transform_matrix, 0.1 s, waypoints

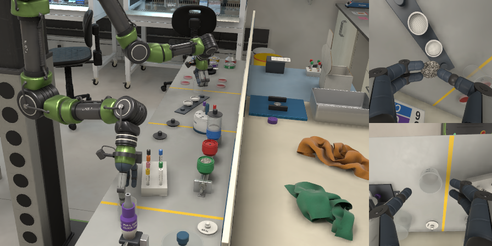R 387 -373 917, 0 0 -100, -7 100 0, 73, tips 0 -46 146, 12 45 147, -12 44 147. L 468 571 913, 0 1 -100, -51 86 0, 22, tips 0 20 129, 12 -19 130, -12 -20 130. Base. Camera 707 -1334 1622, -14 89 -43, 98 18 3
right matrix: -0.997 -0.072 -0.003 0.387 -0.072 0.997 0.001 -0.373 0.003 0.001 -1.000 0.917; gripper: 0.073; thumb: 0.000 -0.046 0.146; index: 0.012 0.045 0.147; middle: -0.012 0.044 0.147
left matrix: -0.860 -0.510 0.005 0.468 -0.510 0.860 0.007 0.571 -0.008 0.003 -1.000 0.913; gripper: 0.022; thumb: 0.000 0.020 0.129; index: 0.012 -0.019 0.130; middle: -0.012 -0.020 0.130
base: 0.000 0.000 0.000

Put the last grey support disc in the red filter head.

right matrix: -0.997 -0.072 -0.003 0.387 -0.072 0.997 0.003 -0.373 0.002 0.003 -1.000 0.917; gripper: 0.074; middle: -0.012 0.045 0.147
left matrix: -0.916 -0.401 0.002 0.465 -0.401 0.916 0.002 0.503 -0.003 0.001 -1.000 0.929; gripper: 0.008; thumb: 0.000 0.014 0.127; index: 0.012 -0.016 0.129; middle: -0.012 -0.015 0.129
base: 0.000 0.000 -0.001
